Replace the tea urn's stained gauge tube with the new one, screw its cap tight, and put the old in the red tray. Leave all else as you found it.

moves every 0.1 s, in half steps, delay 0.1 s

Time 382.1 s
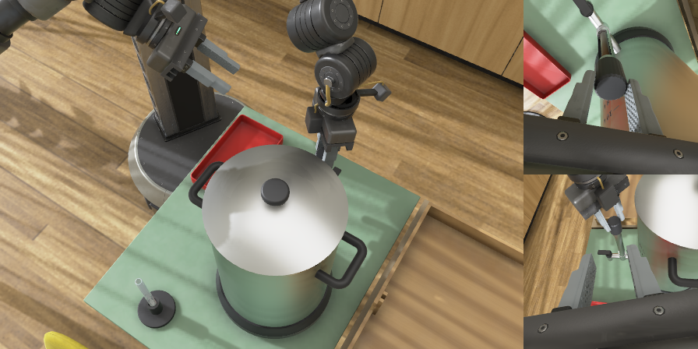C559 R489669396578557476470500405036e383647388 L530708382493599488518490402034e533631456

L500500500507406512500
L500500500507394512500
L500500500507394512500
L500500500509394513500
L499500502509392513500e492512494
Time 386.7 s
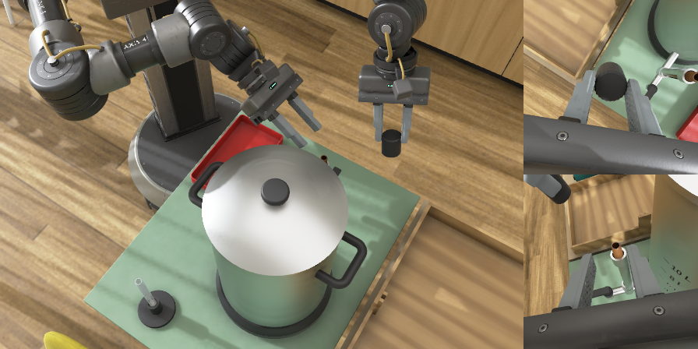C559 R525703388567551445436500423036e424667393 L563694383513590458404522519033e560627474

L557496501487490489500e523500522
L529496499
R498498499 L509498500
hold
L500500500500498500500
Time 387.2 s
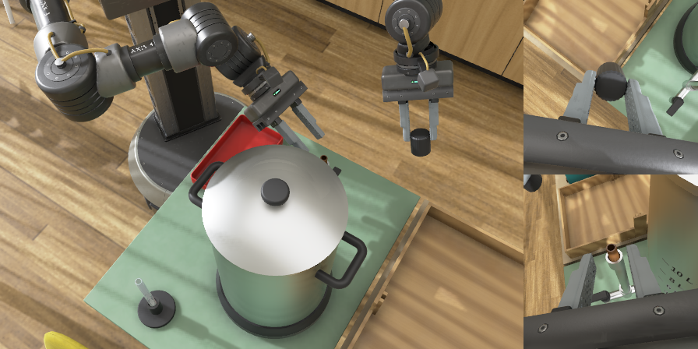C559 R525704387566550444435500424036e424668394 L571693383519587454405528513033e563627476

hold
hold
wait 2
R502500501 L497500501
hold
hold
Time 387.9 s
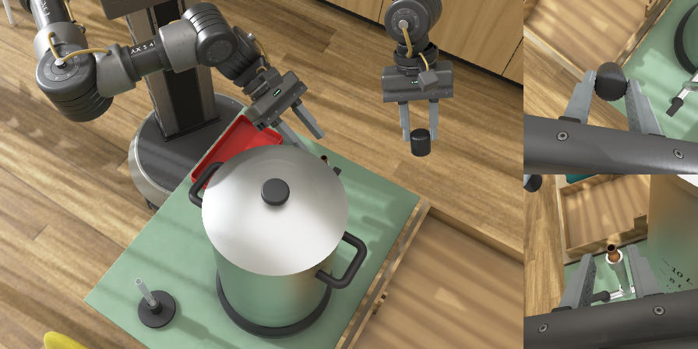C559 R525704387566550444435500424036e425668394 L571694383519587454405528512033e563627476

hold
R511512490
R524528478
R530536474
R528532478
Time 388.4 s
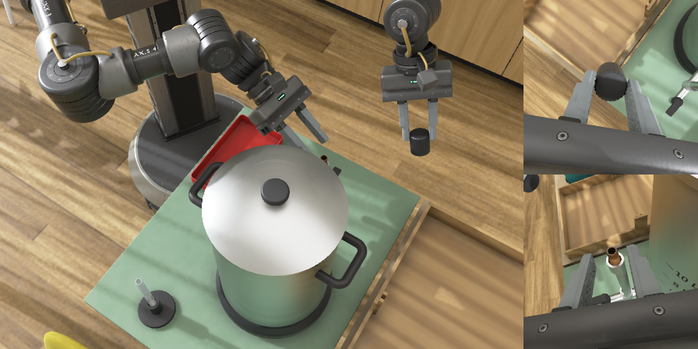C559 R528706385566550444435500424036e425670394 L571693383519587454405528512033e563627476

R518518486
hold
L497498501
hold
hold
